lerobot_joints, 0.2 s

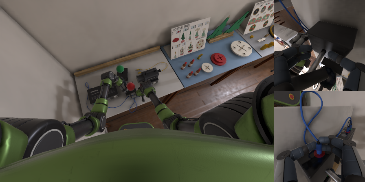R joints -20 0 74 6 -68 -86, 401 12 33, -11 71 -69, -22 66 72, 5, tips 0 -14 127, 12 6 129, -12 10 130. L joints -7 8 70 26 -60 -158, 471 40 81, -37 -60 -71, 87 6 -49, 41, tips 0 29 128, 12 -29 131, -12 -29 131. Torso joints 784. Base. Camera 83 -6 984, 37 -3 -93, -9 -100 0
{"right_j1.pos": -19.8, "right_j2.pos": -0.3, "right_j3.pos": 73.7, "right_j4.pos": 6.1, "right_j5.pos": -68.2, "right_j6.pos": -86.2, "right_grip.pos": 4, "right_thumb_x.pos": 0.0, "right_thumb_y.pos": -13.8, "right_thumb_z.pos": 127.3, "right_index_x.pos": 11.5, "right_index_y.pos": 6.3, "right_index_z.pos": 129.4, "right_middle_x.pos": -11.5, "right_middle_y.pos": 9.8, "right_middle_z.pos": 129.9, "left_j1.pos": -7.1, "left_j2.pos": 8.0, "left_j3.pos": 70.4, "left_j4.pos": 26.2, "left_j5.pos": -60.4, "left_j6.pos": -158.2, "left_grip.pos": 32, "left_thumb_x.pos": 0.0, "left_thumb_y.pos": 28.8, "left_thumb_z.pos": 128.0, "left_index_x.pos": 11.5, "left_index_y.pos": -28.9, "left_index_z.pos": 130.6, "left_middle_x.pos": -11.5, "left_middle_y.pos": -29.1, "left_middle_z.pos": 130.8, "t1.pos": 783.9, "forward.pos": 0.0, "left.pos": 0.0, "turn_left.pos": 0.0}

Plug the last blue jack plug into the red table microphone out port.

{"right_j1.pos": -19.8, "right_j2.pos": 0.4, "right_j3.pos": 73.2, "right_j4.pos": 6.0, "right_j5.pos": -68.4, "right_j6.pos": -86.2, "right_grip.pos": 0, "right_thumb_x.pos": 0.0, "right_thumb_y.pos": 6.3, "right_thumb_z.pos": 112.4, "right_index_x.pos": 11.5, "right_index_y.pos": -9.0, "right_index_z.pos": 119.6, "right_middle_x.pos": -11.5, "right_middle_y.pos": -7.7, "right_middle_z.pos": 119.8, "left_j1.pos": -7.0, "left_j2.pos": 8.9, "left_j3.pos": 67.2, "left_j4.pos": 26.6, "left_j5.pos": -60.2, "left_j6.pos": -158.8, "left_grip.pos": 47, "left_thumb_x.pos": 0.0, "left_thumb_y.pos": 55.8, "left_thumb_z.pos": 132.9, "left_index_x.pos": 11.5, "left_index_y.pos": -29.0, "left_index_z.pos": 130.5, "left_middle_x.pos": -11.5, "left_middle_y.pos": -29.4, "left_middle_z.pos": 130.6, "t1.pos": 782.7, "forward.pos": -0.1, "left.pos": 0.1, "turn_left.pos": 0.0}
